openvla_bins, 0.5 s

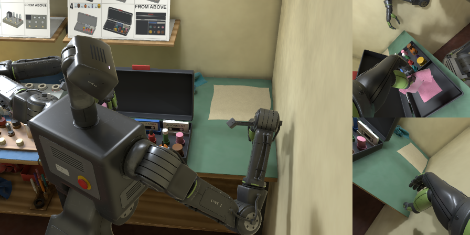R 265 92 1472, 4 77 64, 4 -64 77, 49, tips 14 15 125, 21 79 125, 4 79 126, -12 80 122, -28 82 110. L -263 -13 1582, 4 78 63, -96 -14 24, 0, tips 16 -42 123, 21 -57 125, 5 -57 124, -13 -52 122, -27 -54 109. Base. Camera 1953, -4 -77 -63

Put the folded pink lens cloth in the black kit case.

128 128 128 128 128 128 131 128 128 128 128 128 128 128 128 128 128 128 128 128 128 128 138 136 132 127 123 124 0 128 128 128 128 128 128 128 128 128 128 128 128 128 128 128 128 128 128
